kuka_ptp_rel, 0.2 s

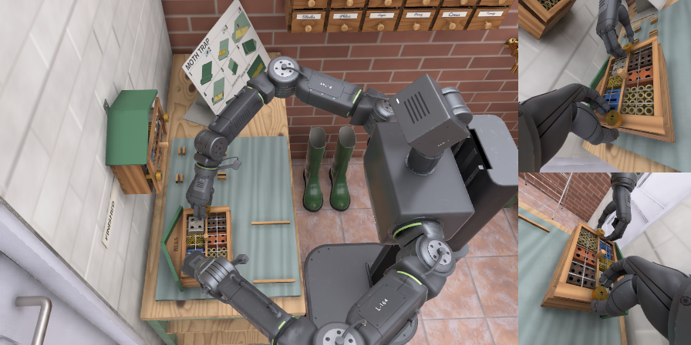R joints 98 32 -105 84 114 -44 -25, 581 -45 919, 1 3 -100, 38 92 4, 32, tips 13 17 105, 20 62 105, 5 62 106, -9 33 56, -18 33 50. L joints 107 44 -116 94 103 -37 -3, 585 141 918, 2 -2 -100, -68 73 -3, 33, tips 13 -16 104, 20 -63 105, 5 -62 105, -9 -34 55, -18 -33 50. Torso joints 646. Base. Camera 457 539 1953, -3 -56 -83, -100 4 1

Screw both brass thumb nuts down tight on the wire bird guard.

R: PTP_REL {A1 -0.21, A2 0.16, A3 0.36, A4 -0.27, A5 0.45, A6 -0.54, A7 -1.03}
R: GRIP(25.1)
R: SET_thumb({thumb_x 0.1, thumb_y 6.8, thumb_z -1.0})
R: SET_index({index_x 0.0, index_y -2.1, index_z 0.0})
R: SET_middle({middle_x 0.0, middle_y -3.1, middle_z -1.0})
R: SET_ring({ring_x 0.0, ring_y 0.1, ring_z -1.0})
L: PTP_REL {A1 0.30, A2 1.11, A3 -0.10, A4 2.48, A5 -0.99, A6 0.83, A7 0.64}
L: GRIP(25.6)
L: SET_thumb({thumb_x -0.3, thumb_y -6.8, thumb_z -1.0})
L: SET_index({index_x 0.2, index_y 3.6, index_z 0.1})
L: SET_middle({middle_x 0.0, middle_y 4.1, middle_z -1.0})
